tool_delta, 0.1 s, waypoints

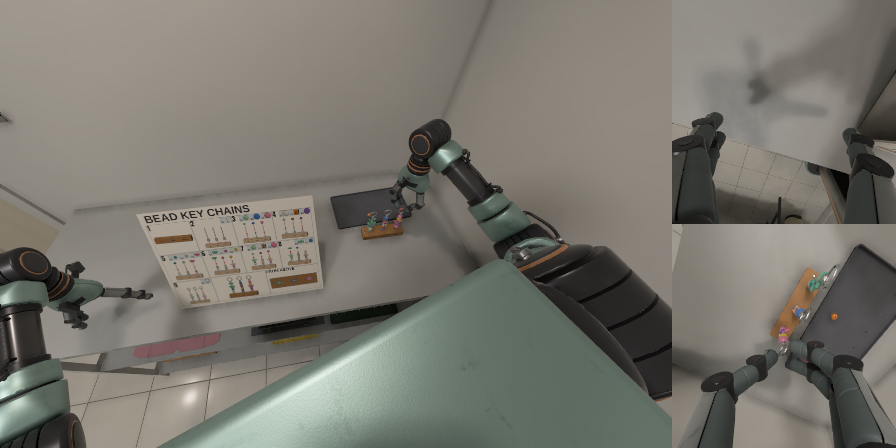R 214 538 458, 0 100 0, -68 0 74, 12, tips 0 -15 145, 12 14 147, -12 14 147. L -584 611 164, 0 100 0, 90 0 44, 126, tips 0 75 145, 12 -74 147, -12 -74 147. Base. Camera 1486, 0 81 58, 100 0 0

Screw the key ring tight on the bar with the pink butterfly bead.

R500499500501500443501t500500500i500500500m500500500 L500500500500500500500 B500500500
